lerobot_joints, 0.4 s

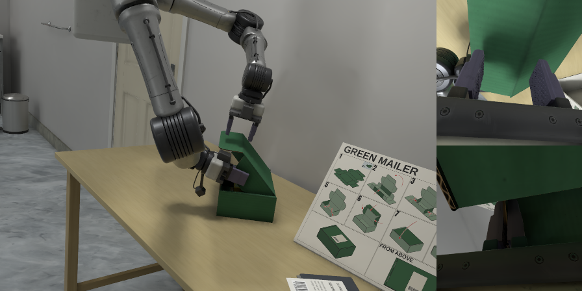R joints 25 27 -93 98 -48 -88 110, 388 -108 123, 94 -15 -29, 16 99 2, 2. L joints 78 12 -113 101 83 -69 -7, 378 -14 229, -16 2 -99, 98 -13 -16, 60. Torso joints 541. Base. Camera 159 -1278 542, 12 96 -27, 99 -9 11
{"right_j1.pos": 24.9, "right_j2.pos": 27.5, "right_j3.pos": -93.3, "right_j4.pos": 98.4, "right_j5.pos": -48.0, "right_j6.pos": -88.0, "right_j7.pos": 110.3, "right_grip.pos": 3, "left_j1.pos": 78.3, "left_j2.pos": 11.7, "left_j3.pos": -113.2, "left_j4.pos": 100.9, "left_j5.pos": 82.7, "left_j6.pos": -68.6, "left_j7.pos": -6.6, "left_grip.pos": 63, "t1.pos": 541.4, "forward.pos": 0.0, "left.pos": 0.0, "turn_left.pos": 0.0}

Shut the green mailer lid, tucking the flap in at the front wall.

{"right_j1.pos": 24.9, "right_j2.pos": 27.5, "right_j3.pos": -93.3, "right_j4.pos": 98.5, "right_j5.pos": -48.0, "right_j6.pos": -88.0, "right_j7.pos": 110.3, "right_grip.pos": 21, "left_j1.pos": 76.2, "left_j2.pos": 11.1, "left_j3.pos": -112.8, "left_j4.pos": 96.9, "left_j5.pos": 85.8, "left_j6.pos": -69.1, "left_j7.pos": -10.2, "left_grip.pos": 63, "t1.pos": 541.3, "forward.pos": 0.1, "left.pos": -0.1, "turn_left.pos": 0.0}
